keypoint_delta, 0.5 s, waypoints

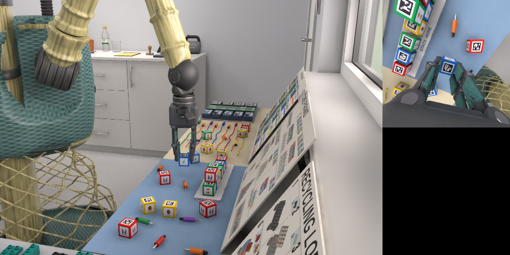R -20 402 1050, 0 100 -1, -100 1 6, 29. Base. Camera 1168, 0 29 96, 100 0 0

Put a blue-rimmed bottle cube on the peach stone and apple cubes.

R585455455489501495511501507 B500500500
